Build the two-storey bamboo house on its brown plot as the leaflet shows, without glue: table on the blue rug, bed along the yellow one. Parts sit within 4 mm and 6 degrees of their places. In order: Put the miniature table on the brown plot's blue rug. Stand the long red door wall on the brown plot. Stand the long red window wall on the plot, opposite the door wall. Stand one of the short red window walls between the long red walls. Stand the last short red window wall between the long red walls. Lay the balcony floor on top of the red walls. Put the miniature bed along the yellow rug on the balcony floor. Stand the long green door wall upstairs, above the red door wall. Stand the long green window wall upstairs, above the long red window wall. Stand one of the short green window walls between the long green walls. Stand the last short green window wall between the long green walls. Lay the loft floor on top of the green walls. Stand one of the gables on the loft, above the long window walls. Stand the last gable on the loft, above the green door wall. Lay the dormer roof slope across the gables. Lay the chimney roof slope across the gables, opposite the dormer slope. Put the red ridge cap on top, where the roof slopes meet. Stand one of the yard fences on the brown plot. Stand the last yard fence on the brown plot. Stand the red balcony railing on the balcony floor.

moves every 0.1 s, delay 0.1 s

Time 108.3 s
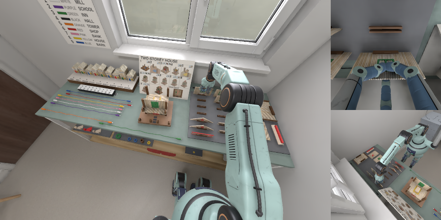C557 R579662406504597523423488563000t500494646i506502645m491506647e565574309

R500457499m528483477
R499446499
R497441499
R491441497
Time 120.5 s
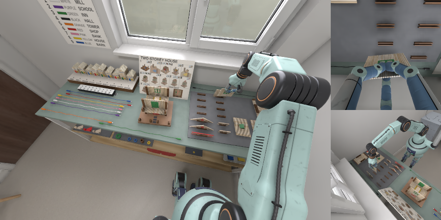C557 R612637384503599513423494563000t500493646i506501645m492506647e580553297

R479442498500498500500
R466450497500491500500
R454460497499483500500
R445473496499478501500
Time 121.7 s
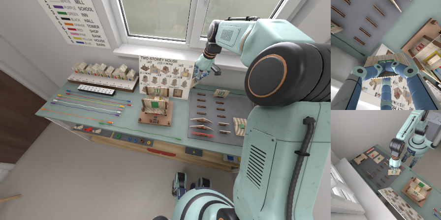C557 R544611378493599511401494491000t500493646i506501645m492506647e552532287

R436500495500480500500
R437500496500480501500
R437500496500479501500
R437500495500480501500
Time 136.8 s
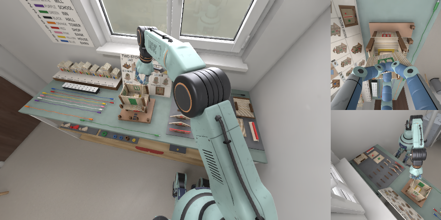C557 R469615375478597503441489420000t500494646i506502645m493508646e521550295

hold
R501496500
R502491500
R503489500
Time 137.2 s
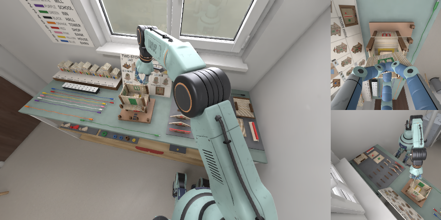C557 R470613375477597503441489420000t500494646i506502645m493508646e521550295

R504490500
R503493500
hold
hold
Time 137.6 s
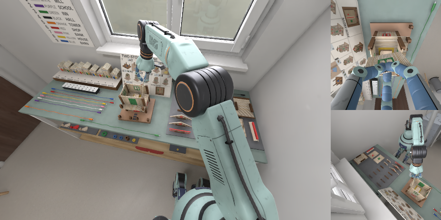C557 R471610375477597503441489420000t500494646i506502645m493508646e522549294

hold
B500501500
R502500499 B500503500
R505500499 B500505500
R507500499 B500507500
R509501498 B499509500
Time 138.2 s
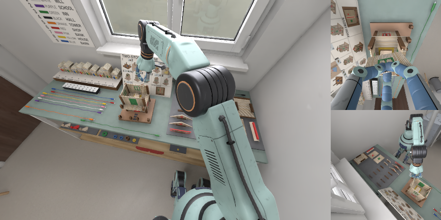C557 R472610375477597503441489420000t500494646i506502645m493508646e523548294

R511500498 B499511500
R513499498 B500513500
R515500498 B500514500
R515501498 B499515500
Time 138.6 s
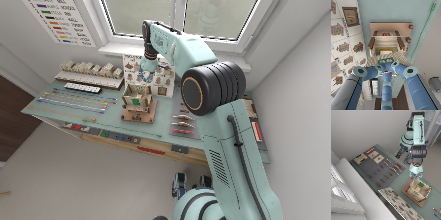C557 R477610374477597503441489420000t500494646i506502645m493508646e526543292

R514500497 B499516500
R515499497 B499515500
R515500498 B500515500
R514500497 B500514500
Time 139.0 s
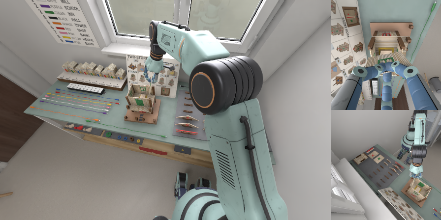C557 R484610373477597503441489420000t500494646i506502645m493508646e530540290

R512499498 B500512500
R510500498 B499510500
R509500498 B499509500
R507499499 B500507500
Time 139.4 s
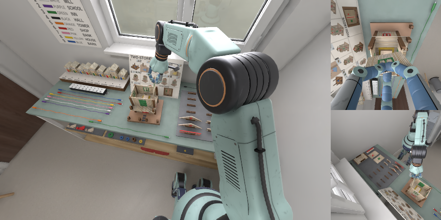C557 R489610372477597503441489420000t500494646i506502645m493508646e532537289

R504500499 B500504500
hold
hold
hold
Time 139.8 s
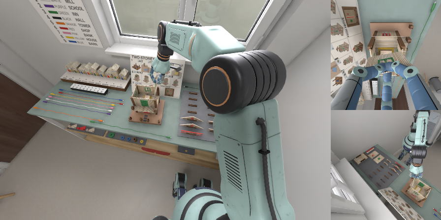C557 R490610371477597503441489420000t500494646i506502645m493508646e534537288

hold
hold
R499501500498502497500
R497501501496504494500
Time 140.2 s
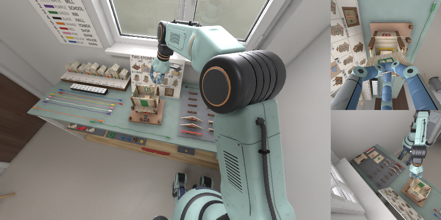C557 R490610371478597503440489420000t500494646i506502645m493508646e533538289

R496502501496505493500
R496502501496505493500
R497502501495506493500
R496503501495506493500
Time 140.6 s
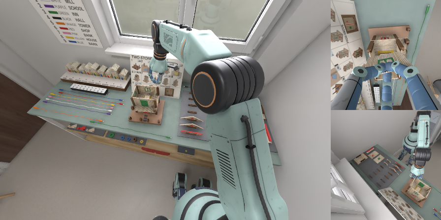C557 R489611371488599498433490426000t500494646i506502645m493508646e528544293

R496503502496505493500
R497502501496504493500
R498501500497503496500
hold
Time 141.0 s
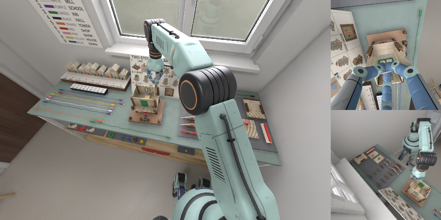C557 R488612372497600492427493432000t500494646i506502645m493508646e523553297

hold
R500506500
R500511501
R500512501
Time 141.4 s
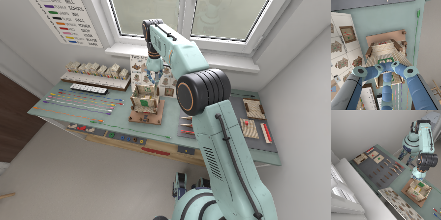C557 R488614372498600492427493432000t500494646i506502645m493508646e523553297

R500509500
R501505500
R500502500
hold
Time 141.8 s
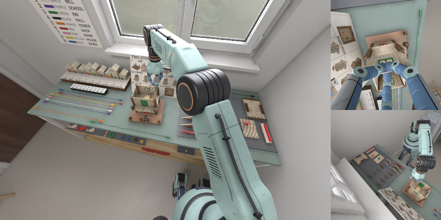C557 R488617372498600492427493432000t500494646i506502645m493508646e524553297

R500500500
R500501500
R500509500499500500500
R500520500
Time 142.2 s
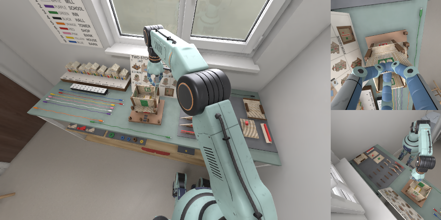C557 R488618372498600491427492432000t500494646i506502645m493508646e523554298

R501528501500499501500
R501531501
R501529500500500501500
R501525500
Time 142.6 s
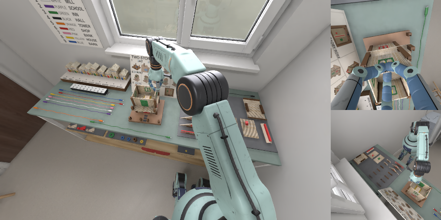C557 R488631372496599491428491432000t500494646i506502645m493508646e524556299

R501518501
R500511500
R500505500
hold
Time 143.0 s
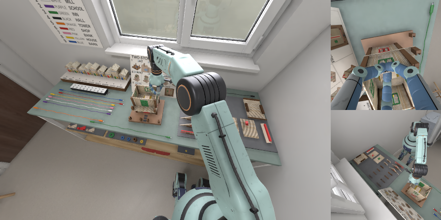C557 R488636372496600491428491432000t500494646i506502645m493508646e524557300

hold
Rt500511494i486493491m513490491
Rt500499500i499500500m501500500
Rt500498500i502501500m498501500
Rt500496500i503502500m497501500
Rt500493500i506504500m493502500
Rt500493500i506505500m492501500
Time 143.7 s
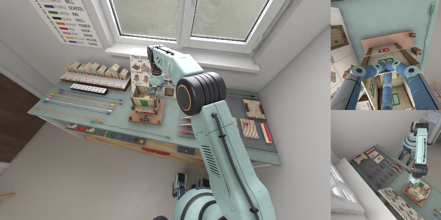C557 R488637372496599491428491432007t500490646i509503646m490510646e524557300

Rt500495500m495500500
Rt500497500m500498500
R500496500501499501500
R501488499503497504500
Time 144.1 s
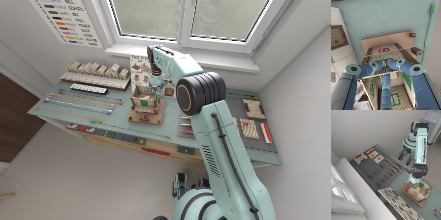C557 R488636372496600491428491431018t500484646i514508646m484510646e524557299

R501482499504495506500
R501480499505495506500
R500481499505495506500
R500481498505494506500
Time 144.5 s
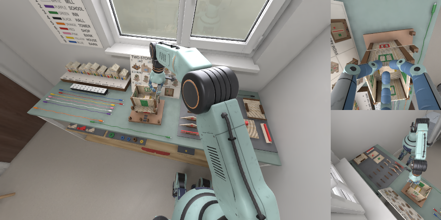C557 R488629372489599497433490426018t500483646i515508646m486509646e528547295

R501481499505494506500
R501482499505495506500
R501487499504497505500
R500493500
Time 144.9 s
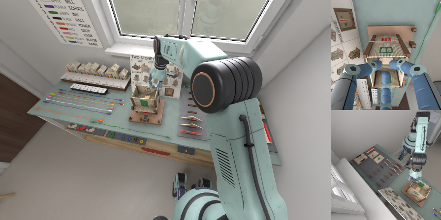C557 R488621372480598503441490420018t500483646i515508646m486509646e531540290

R500498500500499500500
hold
Rt500504500i497499500m503498500
hold
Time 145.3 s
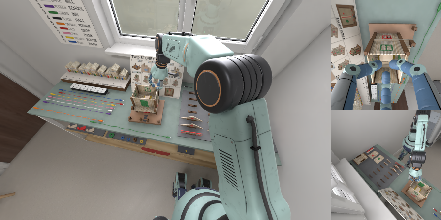C557 R488620372479598504441490419017t500483646i514508646m486509646e532540290

Rt500504500i497498500m503498500
Rt500504500i497498500m503498500
Rt500504500i497498500m503498500
Rt500504500i496498500m504498500
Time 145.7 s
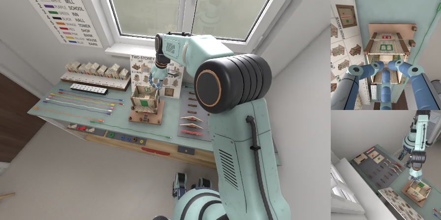C557 R488620372479598504441490419008t500489646i511506646m489506646e532540290

Rt500504500m504498500
Rt500504500i496498500m504498500
Rt500504500i496498500m504497500
Ri496497500m504497500
